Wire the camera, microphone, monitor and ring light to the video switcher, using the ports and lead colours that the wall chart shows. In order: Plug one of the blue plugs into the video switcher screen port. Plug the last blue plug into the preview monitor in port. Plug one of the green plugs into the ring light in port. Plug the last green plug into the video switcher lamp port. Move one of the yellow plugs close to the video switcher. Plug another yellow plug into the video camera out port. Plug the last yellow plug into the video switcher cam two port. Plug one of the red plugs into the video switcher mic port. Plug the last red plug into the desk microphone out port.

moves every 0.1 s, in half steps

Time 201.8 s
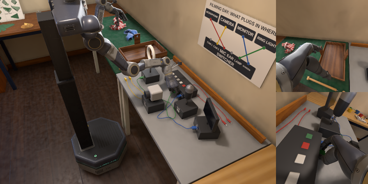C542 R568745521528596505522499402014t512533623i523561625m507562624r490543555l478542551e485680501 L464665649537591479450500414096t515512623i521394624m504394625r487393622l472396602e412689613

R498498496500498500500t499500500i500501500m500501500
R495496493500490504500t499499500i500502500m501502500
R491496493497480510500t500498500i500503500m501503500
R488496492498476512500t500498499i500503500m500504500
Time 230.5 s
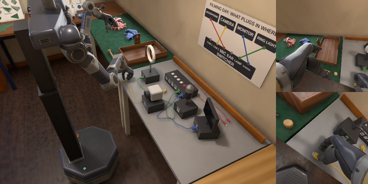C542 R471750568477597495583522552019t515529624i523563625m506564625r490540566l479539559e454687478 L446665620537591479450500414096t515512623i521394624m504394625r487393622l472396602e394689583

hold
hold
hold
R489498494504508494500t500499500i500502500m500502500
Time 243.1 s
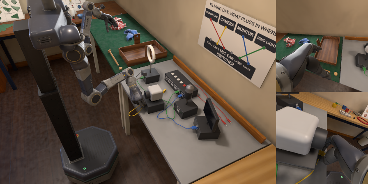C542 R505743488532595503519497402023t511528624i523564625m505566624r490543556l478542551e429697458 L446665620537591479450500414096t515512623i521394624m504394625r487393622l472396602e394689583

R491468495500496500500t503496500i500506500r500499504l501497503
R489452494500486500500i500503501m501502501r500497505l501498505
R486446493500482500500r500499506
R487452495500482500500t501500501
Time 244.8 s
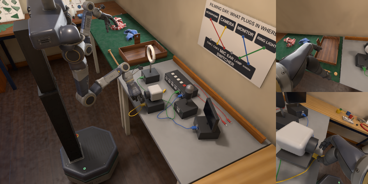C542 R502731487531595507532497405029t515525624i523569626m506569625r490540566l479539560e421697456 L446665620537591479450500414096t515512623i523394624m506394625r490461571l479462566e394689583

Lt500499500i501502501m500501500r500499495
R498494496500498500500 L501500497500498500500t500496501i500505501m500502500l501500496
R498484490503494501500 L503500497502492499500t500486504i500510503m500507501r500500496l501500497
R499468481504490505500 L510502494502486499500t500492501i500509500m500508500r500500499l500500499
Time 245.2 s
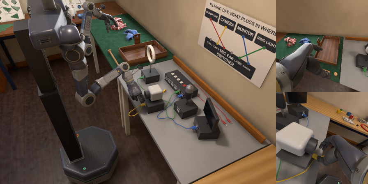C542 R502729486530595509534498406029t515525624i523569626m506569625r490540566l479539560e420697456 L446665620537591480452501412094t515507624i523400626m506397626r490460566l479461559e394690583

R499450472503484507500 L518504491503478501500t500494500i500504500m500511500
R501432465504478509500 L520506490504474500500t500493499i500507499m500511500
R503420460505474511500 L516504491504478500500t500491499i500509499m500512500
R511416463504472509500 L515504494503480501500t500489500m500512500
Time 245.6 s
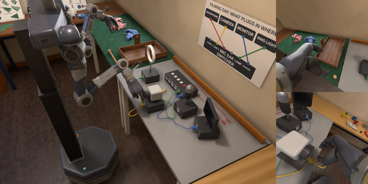C542 R502715480521596516549504413029t515525624i523569626m506569625r490540566l479539560e418697456 L450667619540591489467503406070t515496625i523411626m506411626r490460566l478461559e395691579

R522418474504470505500 L515504494503480501500t500489500i500510500m500512500
R535422486503470501500 L519506494503478501500t500489500i500512500m501512500
R547426498501470497500 L521506494504476500500t500490500i500512500m501512500
R554430506501470493500 L519504492504478500500t500490500i500512500m500513500
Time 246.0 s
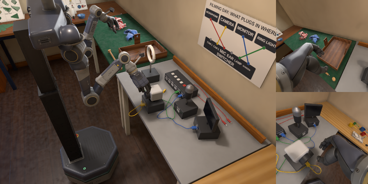C542 R510698477516596522567506426029t515525624i523569626m506569625r490540566l479539560e430697457 L455668618540592498484505401043t515483624i523424625m507426626r490460566l478461559e396691577

R558434509503468492500 L512502493503484501500t500491500i500512500m500506500
R548436506505468491500 L505500496500490500500t500490500i500505500m500506500
R532438500504468490500 Lt500496500i500505500
R515440489507468491500e536486483 Lt500496500
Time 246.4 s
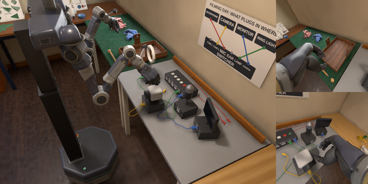C542 R520684478515595528583503445029t515525624i523569626m506569625r490540566l479539560e444694455 L457669617540592502492505400023t515472625i523434626m507435626r490460566l478461559e398691576

R497442482508468493500e528488478 Lt500495498i500505499m500504498r500500499
R485446474508468493500 Lt501488496i499507498m499506497r500500497l501500497
R480448472509468494500 Lt500499500i500499500m500499500r500500501l501500500
R481454473507472497500 Lr500500501
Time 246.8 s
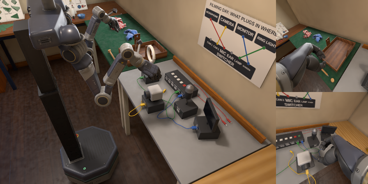C542 R518672474512592537594501467029t515525624i523569626m506569625r490540566l479539560e449691451 L457668617540592502492505400010t516465622i523440624m506440624r490460564l479461558e398691576

R482460477506476498500 Li501496501
R486470482506482498500
R491480489504488498500 Lt500501500
R493488494502492499500
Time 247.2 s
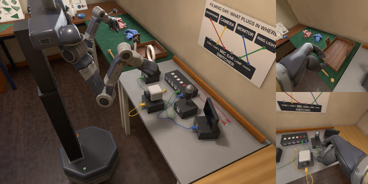C542 R516665470508591542598500481029t515525624i523569626m506569625r490540566l479539560e453689448 L457668617540592502492505400018t515469624i524436625m507436625r490460566l479461559e398691576

hold
hold
hold
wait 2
R496500502
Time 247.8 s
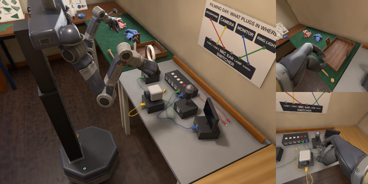C542 R515664470507590542598500483029t515525624i523569626m506569625r490540566l479539560e454689447 L457668617540592502492505400019t515470624i524436625m507436625r490460566l479461559e398691576

hold
hold
hold
B501498500
B503491500
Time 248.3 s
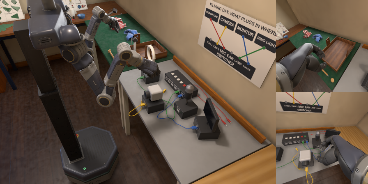C542 R515665470507590542598500483029t515525624i523569626m506569625r490540566l479539560e454689447 L457668617540592502492505400019t515470624i524436625m507436625r490460566l479461559e398691576

B506482500
B510474500
L504498490503500501500 B513466500
B516459500
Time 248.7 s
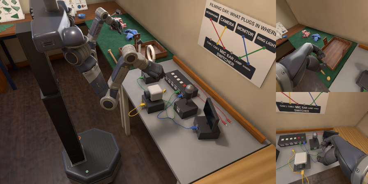C542 R523664462507591542598500483029t515525624i523569626m506569625r490540566l479539560e462689439 L465669609540592502492506400019t515470624i524436625m507436625r490460566l479461559e406691568

B518453500
B520447500
B522443500
B523440500
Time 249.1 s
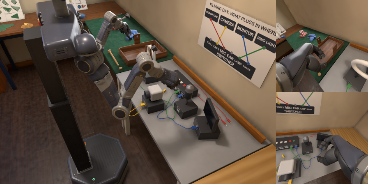C542 R541664445507591542598500483029t515525624i523569626m506569625r490540566l479539560e480689422 L482669592540592502492506400019t515470624i524436625m507436625r490460566l479461559e423691551

B523438500
B524436500
B524437500
B523439500
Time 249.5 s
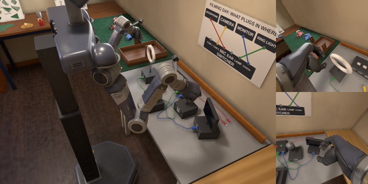C542 R563665424507590542598500483029t515525624i523569626m506569625r490540566l479539560e501689401 L504669571540592502492506400019t515470624i524436625m507436625r490460566l479461559e445691530

B522441500
B521445500
B519450500
B517456500
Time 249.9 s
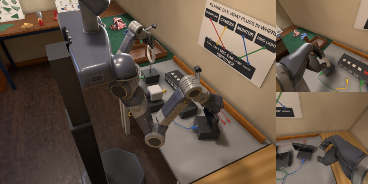C542 R582665405507590542598500483029t515525624i523569626m506569625r490540566l479539560e519689383 L523668552540592503492506401019t515470624i524436625m507436625r490460566l479461559e463691511

L495500504 B514463500
B511471500
B508479500
B505487500
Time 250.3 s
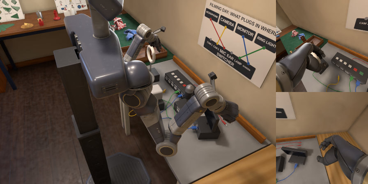C542 R592665395507590542598500483029t515525624i523569626m506569625r490540566l479539560e530689373 L533668542540592503492506401019t515470624i524436625m507436625r490460566l479461559e474691501

hold
hold
L494502502 B500500500
L497510499500496500500
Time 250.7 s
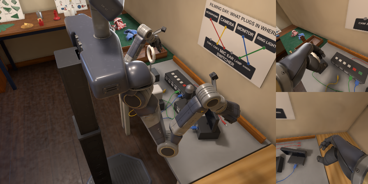C542 R592664395507590542599500483029t515525624i523569626m506569625r490540566l479539560e531689372 L533669542540592502492506400019t515470624i524436625m507436625r490460566l479461559e474691500

L503520490502492504500
L503540486500488506500
L500558485499482507500
L500576483497476510500
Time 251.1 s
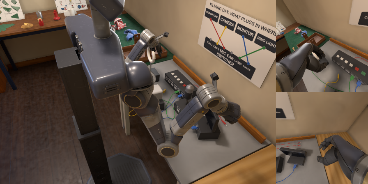C542 R593665394507590542598500483029t515525624i523569626m506569625r490540566l479539560e531689372 L534677539536593506502506400019t515470624i524436625m507436625r490460566l479461559e471693495

L500588483496470510500
L501594480496468510500
L501594480496470510500
L502588484494470511500
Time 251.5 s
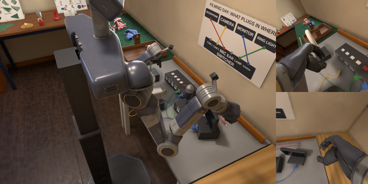C542 R593665394507590542598500483029t515525624i523569626m506569625r490540566l479539560e531689372 L534698535526596510524504403019t515470624i524436625m507436625r490460566l479461559e465696488

L502582488493470509500
L504574494490470506500
L504566500486472503500
L506560504486472502500
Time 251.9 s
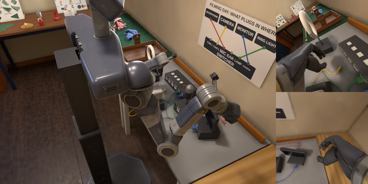C542 R593665394507590542598500483029t515525624i523569626m506569625r490540566l479539560e531689372 L535715534518598508545499411019t515470624i524436625m507436625r490460566l479461559e468695489

L507556506486472502500
L507554508485472500500
L506554509484470498500
L505554507486472497500
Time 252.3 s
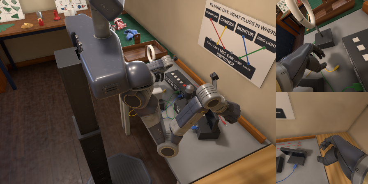C542 R593665394507590542598500483029t515525624i523569626m506569625r490540566l479539560e531689372 L537728535517599500564489424019t515470624i524436625m507436625r490460566l479461559e473694491

L507552506488472496500
L504546505488476496500
L502538506490480496500
L502526504492486497500
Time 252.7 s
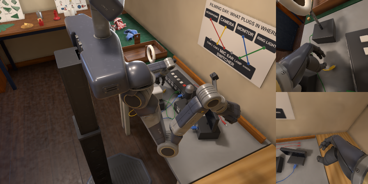C542 R593665394507590542598500483029t515525624i523569626m506569625r490540566l479539560e531689372 L539739536520598495577481438019t515470624i524436625m507436625r490460566l479461559e477692492

L501516502495490498500
hold
hold
hold
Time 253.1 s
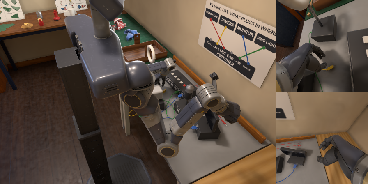C542 R593665394507590542598500483029t515525624i523569626m506569625r490540566l479539560e531689372 L539741536521598494579479442019t515470624i524436625m507436625r490460566l479461559e478692492

L497510499
L497520499501498502500
L497522499
L499520498502498499500
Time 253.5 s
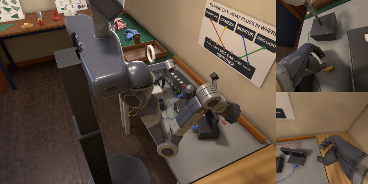C542 R593665394507590542598500483029t515525624i523569626m506569625r490540566l479539560e531689372 L539744536520598494580480443019t515470624i524436625m507436625r490460566l479461559e479692492

L499516498
L497510499
L498508501
L499512498501498502500
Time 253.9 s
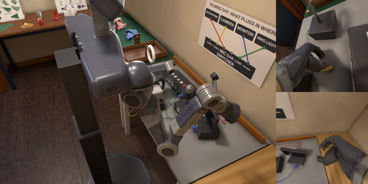C542 R593665394507590542598500483029t515525624i523569626m506569625r490540566l479539560e531689372 L539747536520598495580480443019t515470624i524436625m507436625r490460566l479461559e479692492

L503508497
L503502497499500498500
L503500497498502496500
L501500497497500497500
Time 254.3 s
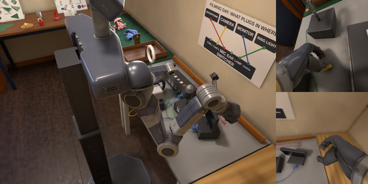C542 R593665394507590542598500483029t515525624i523569626m506569625r490540566l479539560e531689372 L540749535521598495580480444019t515470624i524436625m507436625r490460566l479461559e479692492

L501498497
L502498499499500498500
L501500497
L501500497
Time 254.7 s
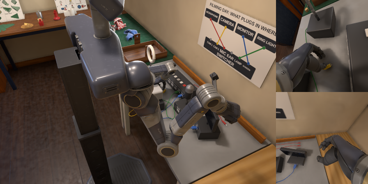C542 R593665394507590542598500483029t515525624i523569626m506569625r490540566l479539560e531689372 L541749535522597494580478444019t515470624i524436625m507436625r490460566l479461559e479691492

L503498497499500498500
L503498497
L501498497
L501500497
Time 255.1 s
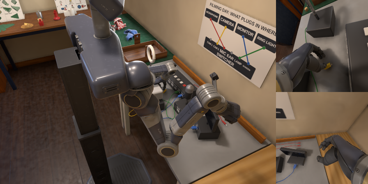C542 R593665394507590542598500483029t515525624i523569626m506569625r490540566l479539560e531689372 L542748534523597493580477444019t515470624i524436625m507436625r490460566l479461559e480691492

L503500497499500498500
L505500496
L505500496
L505502496
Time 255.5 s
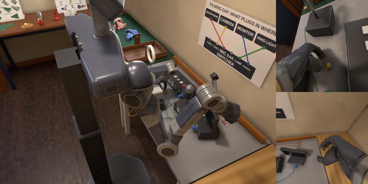C542 R593665394507590542598500483029t515525624i523569626m506569625r490540566l479539560e531689372 L543749533523597493580477444019t515470624i524436625m507436625r490460566l479461559e481691492

L506502493
L508502493
L509502494501500502500
L507502495
